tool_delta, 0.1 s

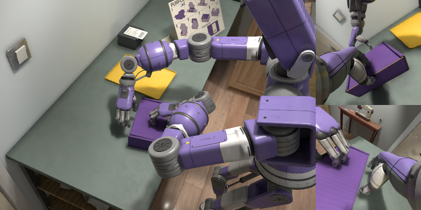R -41 922 740, 17 98 -5, -28 0 -96, 72, tips 15 3 125, 21 91 126, 4 90 125, -12 91 122. L 89 912 718, -20 98 4, 96 20 -21, 44, tips 15 -18 124, 21 -76 125, 4 -78 125, -13 -76 122. Base. Camera 994, 6 75 66, 100 -8 0

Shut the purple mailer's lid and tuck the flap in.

R500500500500500500501t500499500i500499500m500500500r500499500 L500500500500500500499t500500500i500499500m501503500r500499500
